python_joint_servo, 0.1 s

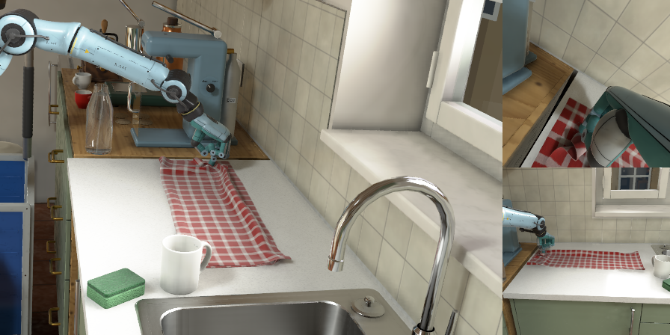R joints -77 19 11 79 13 35 -15, 385 782 18, -5 1 -100, 9 100 0, 0, tips 25 52 96, 21 57 148, 7 52 88, -12 48 79, -26 46 71. Camera 2249 284 711, -89 30 -34, 28 95 11
arm.servo_j([-1.339, 0.330, 0.191, 1.377, 0.221, 0.603, -0.265])
arm.gripper.move(0.000)
arm.move_thumb(0.025, 0.052, 0.096)
arm.move_index(0.021, 0.057, 0.148)
arm.move_middle(0.007, 0.052, 0.088)
arm.move_ring(-0.012, 0.048, 0.079)
arm.move_little(-0.026, 0.046, 0.071)

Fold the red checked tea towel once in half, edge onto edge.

arm.servo_j([-1.341, 0.361, 0.183, 1.339, 0.270, 0.634, -0.307])
arm.move_thumb(0.025, 0.053, 0.096)
arm.move_index(0.020, 0.057, 0.148)
